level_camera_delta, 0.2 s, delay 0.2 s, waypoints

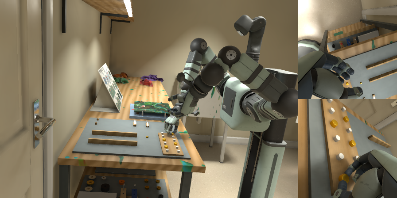R 161 483 1219, -1 100 0, -69 0 -72, 5, tips 15 25 90, 15 50 91, 6 37 60, -8 34 54. L 101 232 872, -61 24 76, -15 -97 19, 25, tips 12 -21 105, 18 -58 106, 4 -58 106, -10 -58 102. Base. Camera 500, 2 24 97, 100 -9 0

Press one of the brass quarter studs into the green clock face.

R500500500500501500495t500506498i501494498m500500497r500500498 L500500500500500500501t500500500i500500500m500500500r499500500 B500499500
